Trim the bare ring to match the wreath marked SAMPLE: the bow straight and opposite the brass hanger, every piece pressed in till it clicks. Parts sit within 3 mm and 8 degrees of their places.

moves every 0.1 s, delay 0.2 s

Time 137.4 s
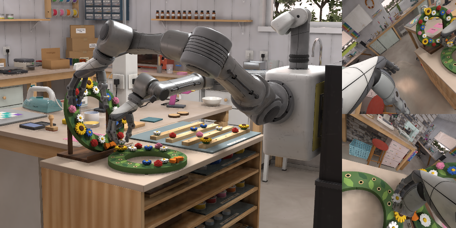C510 R455615745500600500407500462023t515530634i526570636m506569635r489547560e555561800 L440563649500600500583500444104t509510633i525388635m506387635r489387631e522519570

Rt502524492
Rt502524492
Rt502524492
Rt501524492
R501506501t501524492
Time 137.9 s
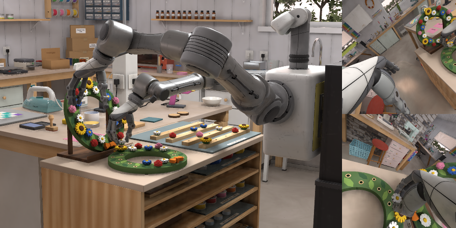C510 R455615745500600500407500462023t515530634i526570636m506569635r489547560e555561800 L440563649500600500583500444104t509510633i525388635m506387635r489387631e522519570

R501513502t501524492
R501515502t501524492i497484494
R502513501t501524492
R502512500t501524492
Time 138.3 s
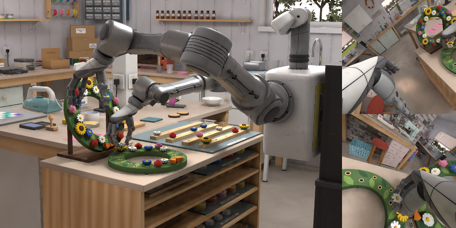C510 R454619745500600500407500462023t515530634i526570636m506569635r489547560e555563799 L440563649500600500583500444104t509510633i525388635m506387635r489387631e522519570

R502510500t501524492
R502510500t501524492
R502512500t501524492
R501512500t501524492
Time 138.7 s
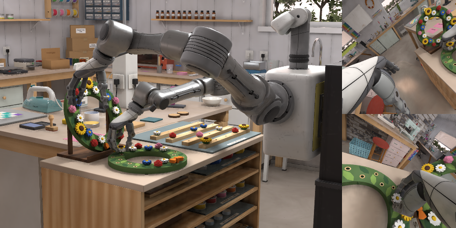C510 R455624745500600500407500462023t515530634i526570636m506569635r489547560e555566799 L440563649500600500583500444104t509510633i525388635m506387635r489387631e522519570

R502512500t501526491i498484495
R502513501t502530489i497482494m500490496
Rt503532488i497482494m500486494
Rt504534487i497481494
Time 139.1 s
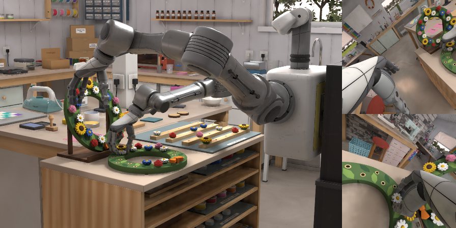C510 R454626745499600500407499462023t515530633i526569635m506568634r489547560e555569799 L441563649500600500583500444104t509510633i525388635m506387635r489387631e521519570

Rt504534487
R502511501t503528491i498485496m499489496
R502506501t501511498i499494499m500495499
R502501500t500499500i499500500m501500500
R502500500i499500500m501500500
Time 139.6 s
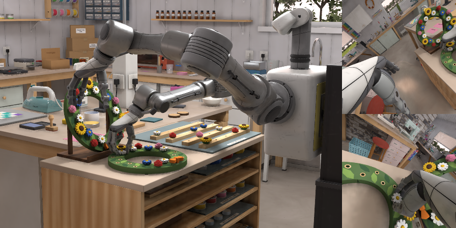C510 R454626745499600500407499462022t515530633i527569636m506568634r489547560e555569799 L440563649500600500583500444104t509510633i525388635m506387635r489387631e521519570

R502498500i499501500m500501500
R503495500t500500499e497495498
R502491500t500498500i500502500m500503500e497491498
R502483500t499496500i500503499m500504499
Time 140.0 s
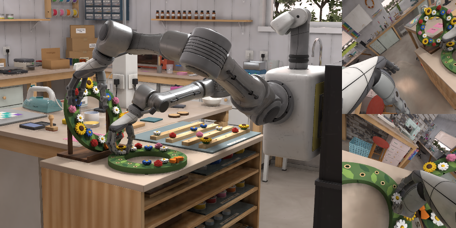C510 R454626745500600500407500462027t515527634i526571636m507570634r489547560e555568799 L440563649500600500583500444104t509510633i525388635m506387635r489387631e521519570

R503478501t500499500i500502499m500502499
R506477506500501500500t500499500i500504499m500503500r500498504
R510480514500503500500i500503500m500503501r500499505
R519484525500505500500t500500501r500499506
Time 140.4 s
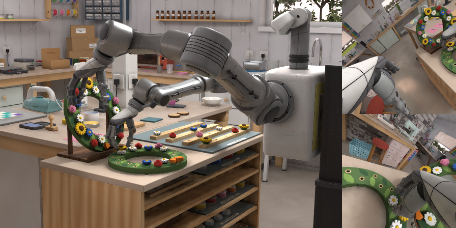C510 R455620745500600500407500462032t514525633i526574635m507573634r489547560e555564800 L440563649500600500583500444104t509510633i525388635m506387635r489387631e522519570

R526488536500506500500m500502501r500499506
R531494542500506499500
R532498544500507499500r500498504e533496530
R532499544500507499500r500499502e534496528
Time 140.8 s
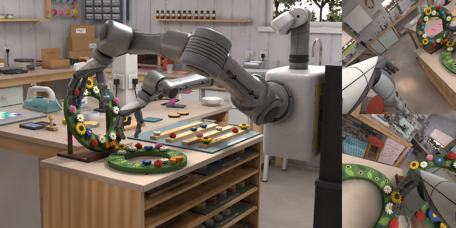C510 R464613758499600500405499469035t514525634i526577635m507576635r489545568e563560809 L440563649500600500583500444104t509510633i525388635m506387635r489387631e522519570

R533499545500507499500e536497526
R533499545500507500500e538498525
R533500545500507500500e538498523
R533501545500507499500e538498520
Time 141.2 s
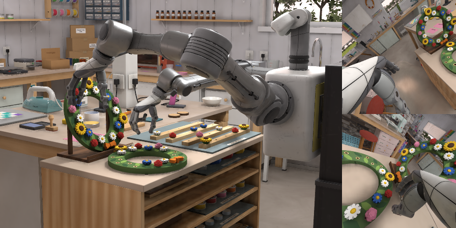C510 R477612777499600500402500480035t514525634i526577635m507577635r489544571e580559822 L440563649500600500583500444104t509510633i525388635m506387635r489387631e522519570

R532500545500507499500e539496518
R532500545500507499500
R532500544500507499500
R530502541500506500500
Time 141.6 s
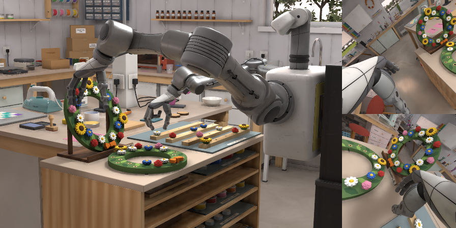C510 R491613797499600500400499491035t514525634i526577635m507577635r489544571e598557831 L440563649500600500583500444104t509510633i525388635m506387635r489387631e522519570

R527506536500506500500
R519506526
R512506515500502499500
R506503507
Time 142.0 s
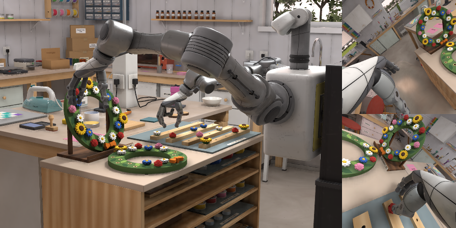C510 R504614813499600500400499500035t514525634i526577635m507577635r489544571e614557836 L440563649500600500583500444104t509510633i525388635m506387635r489387631e522519570

R502501502500501500500
hold
hold
hold
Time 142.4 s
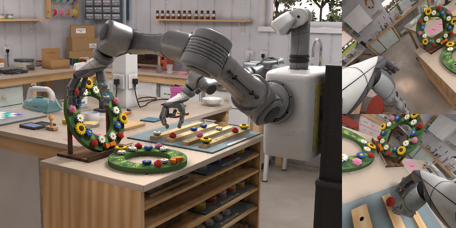C510 R505616816500600500400500501035t514525634i526577635m507577635r489544571e617557836 L440563649500600500583500444104t509510633i525388635m506387635r489387631e521519570

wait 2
R501508499
R500517499e495508500
R500519499
R501516500t500502500i500499500m500499500
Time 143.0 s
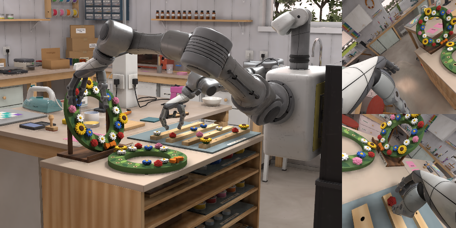C510 R505617816500600500400500501035t514525634i526577635m507577635r489544571e617558836 L440563649500600500583500444104t509510633i525388635m506387635r489387631e521519570

R502512500t501506500i500496500m500496500
R502506500i500496500m500496500
R501503500t501505500i500496500m500495500
R501501500t501504500i500496500m500496500
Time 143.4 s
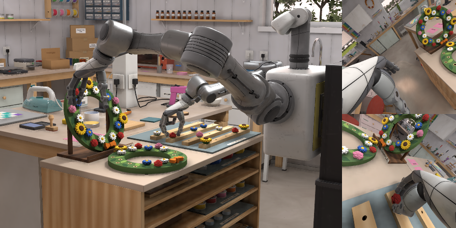C510 R505625816500600500400500501029t515529634i526574635m507574635r489544571e616562836 L440563649500600500583500444104t509510633i525388635m506387635r489387631e522519570

Rt500499500i500496500m500495500
Rt500506498i499498499m500498499
Rt502520494i498492498m500493497r500500498
R502499500t504532488i498487496m499488494r500500497
R502494500t504534486i498483495m499485493r500500497
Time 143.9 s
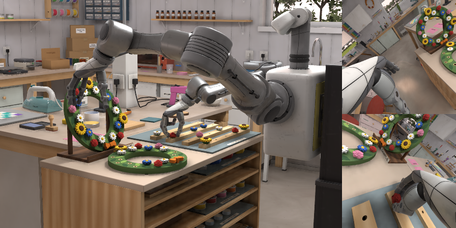C510 R505625816500600500400500501024t515530634i526571635m507570635r489544571e616562836 L440563649500600500583500444104t509510633i525388635m506387635r489387631e522519570

R501488500t503533486i498482494m499484493r500500497
R501480500t503532487r500500497
R500475499t503532487r500500497
R496476493t503532487r500501497
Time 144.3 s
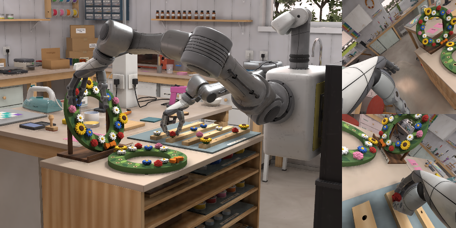C510 R505623816500600500400500501020t516534634i526571635m506570635r489544567e617561836 L440563649500600500583500444104t509510633i525388635m506387635r489387631e522519570

R491480485t503532486r500501497
R483485474t503532486r500501497
R475489465t503532487e466498492
R471493458t503531487r500501498
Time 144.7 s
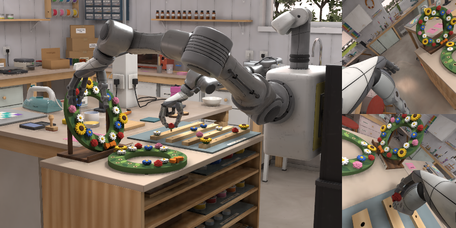C510 R503614813500600500400500501020t516534634i527571635m506569635r489545563e614557836 L440563649500600500583500444104t509510633i525388635m506387635r489387631e522519570

R470497456t503532487
R470498456t503532487r500501499
R470499456t503532487
R470499456t503532487e455503478
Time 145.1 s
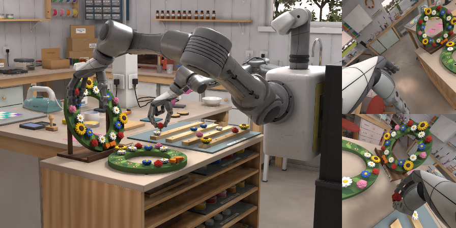C510 R490611796500600500400500501020t516534634i527571635m506569635r489546560e598557831 L440563649500600500583500444104t509510633i525388635m506387635r489387631e521519570

R470499456t502532487
R471499456t502531487
R471499457t502531487
R470499457t502531487
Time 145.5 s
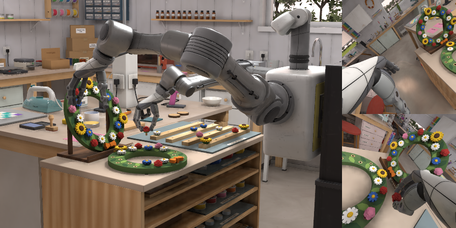C510 R476611776500600500400500501020t516534634i527571635m506569635r489546560e579559822 L440563649500600500583500444104t509510633i525388635m506387635r489387631e522519570

R470499456t502531487e461501463
R470500456t502531487i496482494e464498461
R471501457t502531487
R473504460t502531487
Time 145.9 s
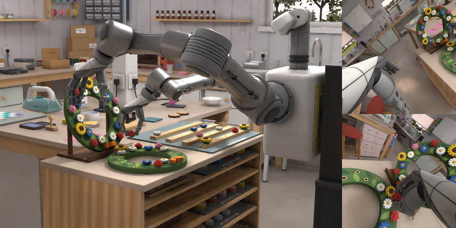C510 R462611757501600500400501501020t516534634i527571635m506569635r489546560e562560808 L440563649500600500583500444104t509510633i525388635m506387635r489387631e522519570

R477506466t502531487
R485507478t502531487
R493506488t502531487
R498503496t502531487
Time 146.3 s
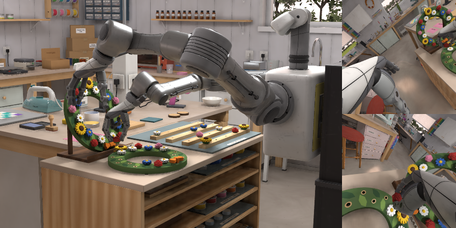C510 R450613740501600500400501501020t516534634i525572635m506569635r489546560e549561791 L440563649500600500583500444104t509510633i525388635m506387635r489387631e522519570

Rt501531487
Rt501531487
Rt501531487
Rt501531487
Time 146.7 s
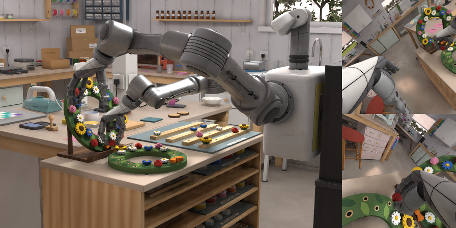C510 R447615737500600500400500501020t516534634i525572635m506569635r489546560e547563787 L440563649500600500583500444104t509510633i525388635m506387635r489387631e521519570

Rt501531487
Rt501531487
Rt501531487
Rt500531487
Rt500531487
Rt500531487
Rt500531487
Rt500531487
Rt500531487
Rt500531487
Rt499531487
Rt499531487
R502502501t499531487
R502509501t499531487
R502514501t499531487
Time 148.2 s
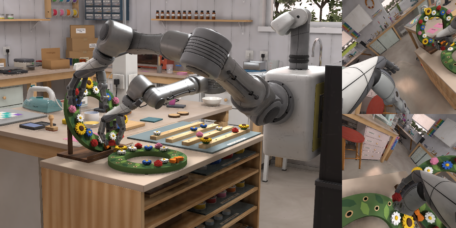C510 R447615737500600500400500501020t516534634i525572635m506569635r489546560e547563787 L440563649500600500583500444104t509510633i525388635m506387635r489387631e522519570

R502515501t499531487
R502513501t498531487
R501510500t498531487
R501510500t498531487
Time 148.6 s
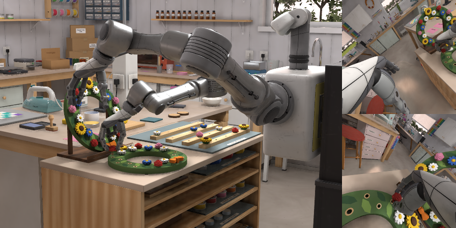C510 R447621737500600500400500501020t516534634i525572635m506569635r489546560e547566787 L440563649500600500583500444104t509510633i525388635m506387635r489387631e521519570

R502512501t498531488e499505497
R501513501t498531488i498481494m500485494
R501510500t498531487
R502512500t498532487i498483494m500486494
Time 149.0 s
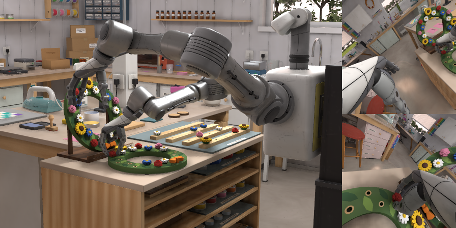C510 R447625737500600500400500501020t516533634i525571635m506569634r489546560e548569787 L440563649500600500583500444104t509510633i525388635m506387635r489387631e522519570

R501512500t504534486i498484495
Rt504534486
Rt504534486
Rt504534486
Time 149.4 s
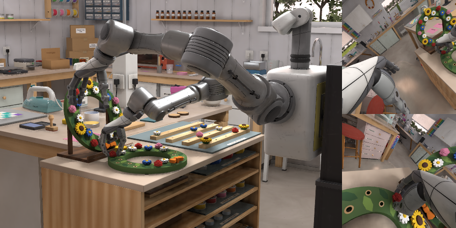C510 R447626737499600500400499501020t516533634i525570635m506568634r489546560e548570787 L441563649500600500583500444104t509510633i525388635m506387635r489387631e521519570

R501508500t502519494i499491498m500492497
R501503500t500502500i500499500m500499500
R501500500t500499500i500501500m500501500
R502499500
R502496500t500501500i500501500m500501500
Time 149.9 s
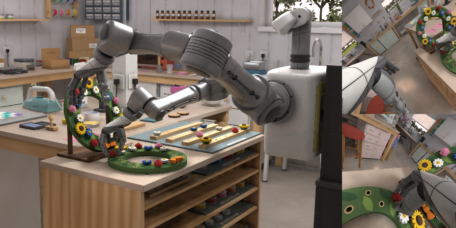C510 R447626737499600500400499501021t516532634i526570635m506569634r489546560e547569787 L440563649500600500583500444104t509510633i525388635m506387635r489387631e521519570

R502492500t500501500i500501500m500501500
R502487500t500499499i500503500m500503500
R502480500
R504477503500499500500t500497499m500502500r500499502
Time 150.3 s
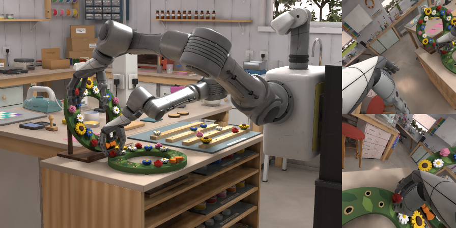C510 R447625737500600500400500501026t515529634i526572635m506570634r489546560e547569787 L440563649500600500583500444104t509510633i525388635m506387635r489387631e522519570

R508479509500498500500t499494500i500505500m500505500r500499505
R514482518500497500500t499495501i500504500m501505501r500499506
R522486530500496499500i500502500r500499506e518491529
R528491538500495499500r500499505e525493536
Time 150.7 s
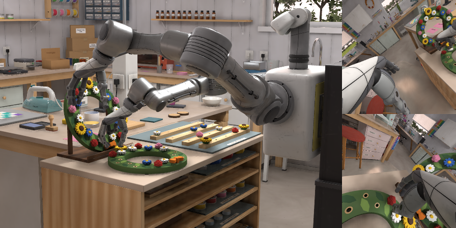C510 R448617738499600500400500500032t515526633i526576635m506574634r489545563e549564790 L440563649500600500583500444104t509510633i525388635m506387635r489387631e522519570

R531495542499495500500r500499504e530494539
R532498543499495500500
R532500543500495499500
R532500543500495499500r500500501
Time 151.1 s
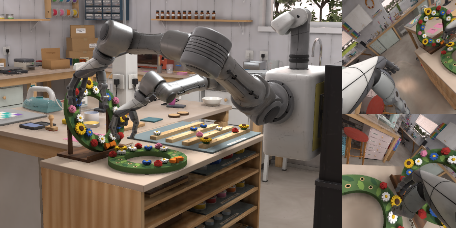C510 R459612753499600500400499493038t514523634i526578635m507578635r489544570e560561805 L440563649500600500583500444104t509510633i525388635m506387635r489387631e522519570

R532500543500495499500
R532500543500494499500
R532500544500494499500e538492524
R531499544499495499500
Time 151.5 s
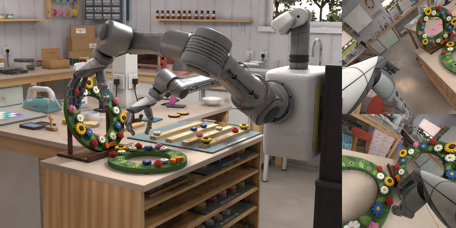C510 R471612770499600500401499487038t514523634i526578635m507578635r489544571e576560820 L440563649500600500583500444104t509510633i525388635m506387635r489387631e522519570

R532499544499495499500
R532500543500495499500
R532500544500495500500
R531500543500495500500
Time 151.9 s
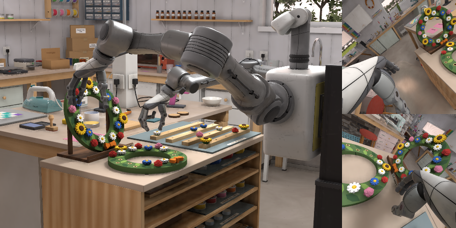C510 R486612790500600500403500477038t514523634i526578635m507578635r489544571e594557830 L440563649500600500583500444104t509510633i525388635m506387635r489387631e522519570

R531499543500495499500e533492509
R532499543500495499500e531492507
R532499543500494499500e528493505
R531499543500495499500 Le495506500
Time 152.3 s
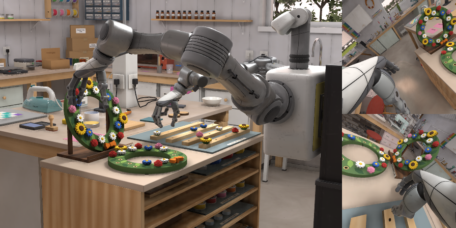C510 R500612809499600500405500470038t514523634i526578635m507578635r489544571e610555835 L440563649500600500583500444104t509510633i525388635m506387635r489387631e522519570

R531499542500495500500
R531499543500495500500
R532501543500495499500
R530502541500495499500
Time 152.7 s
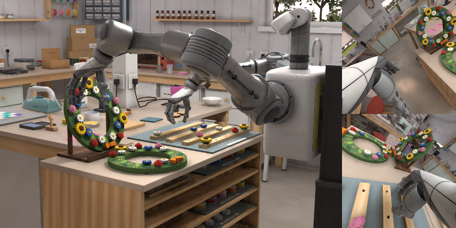C510 R513612828499600500407499462038t514523634i526578635m507578635r489544571e624552837 L440563649500600500583500444104t509510633i525388635m506387635r489387631e521519570

R527505538500495499500
R522506530500496499500
R514505519
R507503509500499500500
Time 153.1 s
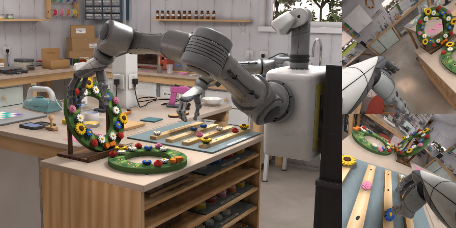C510 R526614845499600500411500455038t514523634i526578635m507578635r489544571e632553837 L440563649500600500583500444104t509510633i525388635m506387635r489387631e521519570

R504502503
hold
hold
hold
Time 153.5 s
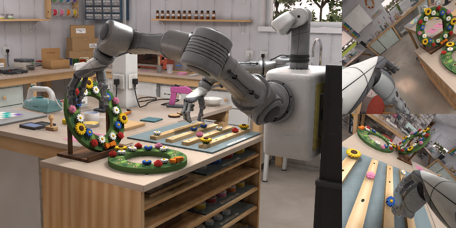C510 R530616851499600500412499453038t514523634i526578635m507578635r489544571e633555837 L440563649500600500583500444104t509510633i525388635m506387635r489387631e521519570

hold
R500499499
hold
R500499499
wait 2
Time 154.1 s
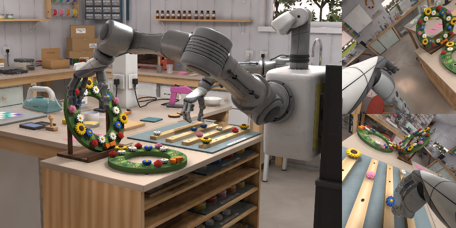C510 R530616851500600500412500453038t514523634i526578635m507578635r489544571e633555837 L440563649500600500583500444104t509510633i525388635m506387635r489387631e521519570

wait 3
R501509497
R501518496
R501519497
R501516499t500502500i500499500m500498500e496505500
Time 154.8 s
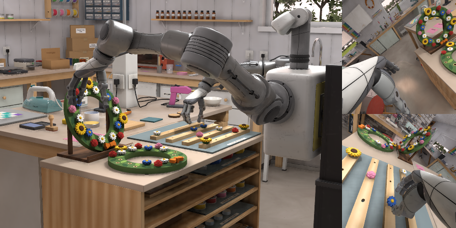C510 R530618850500600500412500453038t514523634i526578635m507578635r489544571e633556837 L440563649500600500583500444104t509510633i525388635m506387635r489387631e521519570

R501511499t501505500i500496500m500495500
R501506499t501505500
Rt501505500i500496500m500495500
R501500500t501504500i500496500m500495500
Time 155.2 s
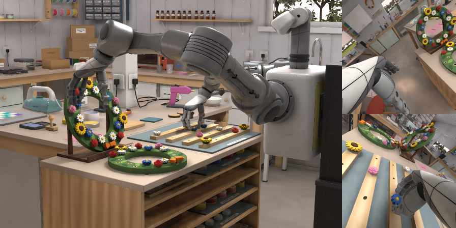C510 R530625850500600500412500453032t515527634i526575635m507574635r489544571e632558837 L440563649500600500583500444104t509510633i525388635m506387635r489387631e521519570

Rt500499500i500496500m500495500
Ri500496500m500500499
Rt501508498i499498499m500497498
Rt502523494i498493498m499491497r500500497
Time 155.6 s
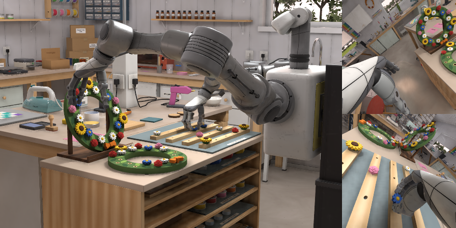C510 R530625850500600500412500453027t515527634i526571635m507570636r489544571e632558837 L440563649500600500583500444104t509510633i525388635m506387635r489387631e521519570

R502494500t503528491i498490497m499488496
R501488500t502525492r500500497
R501480499t502523492i499487496m500487495r500500497
R500476498t502523493r500500497
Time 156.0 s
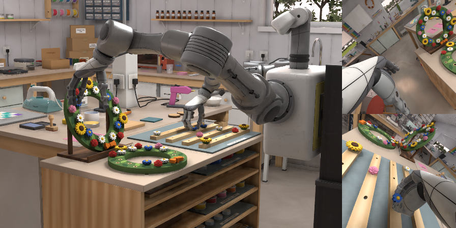C510 R530624850500600500412500453023t515531634i525571635m506571635r489544569e633558837 L440563650500600500583500444104t509510633i525388635m506387635r489387631e521519570

R497476493t502523493r500500497
R492480485t502523493i498488497r500501497
R484484473t502523492r500501497
R479489463t502524492r500501497e485493499
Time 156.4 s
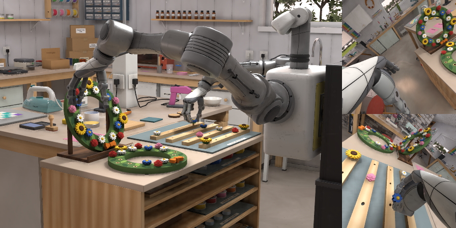C510 R529615848500600500412500453023t515531634i526570635m507570635r489544565e633555837 L440563649500600500583500444104t509510633i525388635m506387635r489387631e521519570

R475494456t502524492
R474497455t502524492r500501498
R474498454500500500500t502524492
R474499454t502524492r499501499
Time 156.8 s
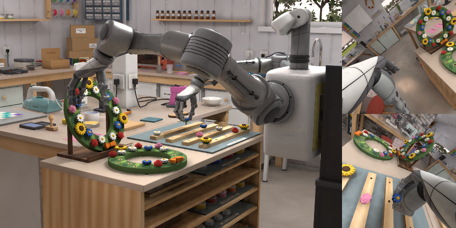C510 R519611832500600500412500453023t515531634i526570635m507570635r489545561e628552837 L440563649500600500583500444104t509510633i525388635m506387635r489387631e521519570

R474500454t502524492e470502496
R474500454t502524492r500501500e467500494
R474499454t502527490i497487495m499486494
R474499454t502530489i497485495m499484494
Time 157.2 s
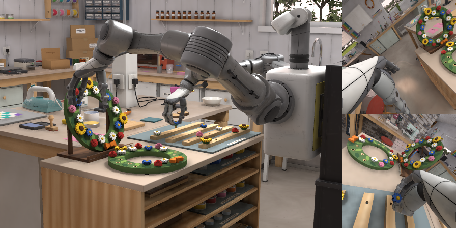C510 R507611812501600500412501453023t515531634i526570635m507570635r489546560e616553836 L440563649500600500583500444104t509510633i525388635m506387635r489387631e521519570

R474498456t501523492i498489496m499487495
R475499455t502525492i498488496
R474499455t502529490i498486496m500485494
R474500455t502532488i498484495m500484493e462504483
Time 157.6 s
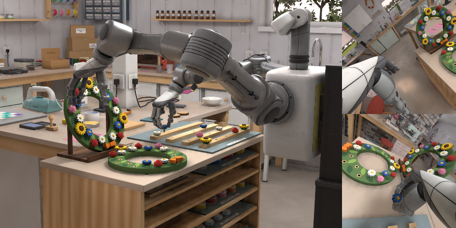C510 R494611792501600500412501453023t515531634i526570635m506570635r489547560e601554832 L440563649500600500583500444104t509510633i525388635m506387635r489387631e521519570

R474500455t503533486i498483494m499483492e462502480 Le496503500
R475499455t503533486e462504478
R475500456t502533487e463505476
R474498455t502532487e464503474
